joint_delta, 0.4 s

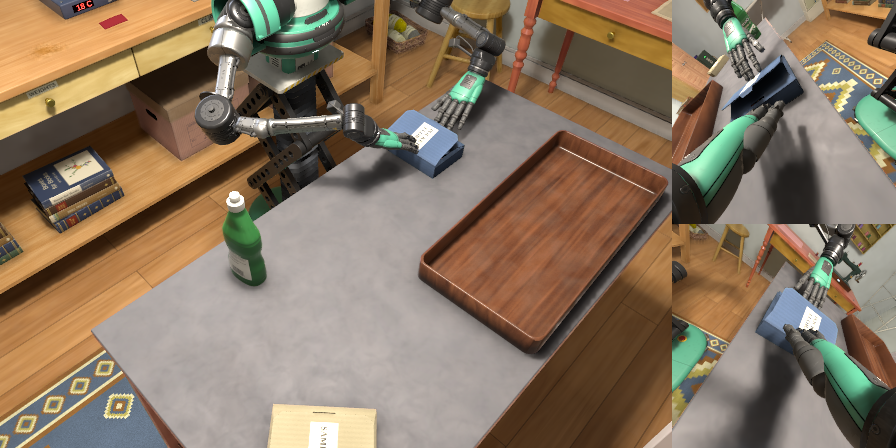R joints 52 53 -50 101 94 -72 -45, 462 -157 984, 0 1 -100, 16 99 1, 31, tips 56 104 74, 27 144 97, 5 157 95, -18 145 97, -40 122 85. L joints 50 46 -46 91 92 -78 -56, 481 166 963, 0 0 -100, -6 100 0, 30, tips 55 -104 75, 27 -143 97, 4 -153 101, -17 -145 97, -40 -123 85. Torso joints 323. Base. Camera 1133 -1047 1967, -46 49 -74, 73 68 0

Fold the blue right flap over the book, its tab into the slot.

R499499499497499500497499t500500500i500500500m500497504r500500500l500500500 L500501501499501499498500t501500500i500500500m500500500r499500500l500500500 B500500500
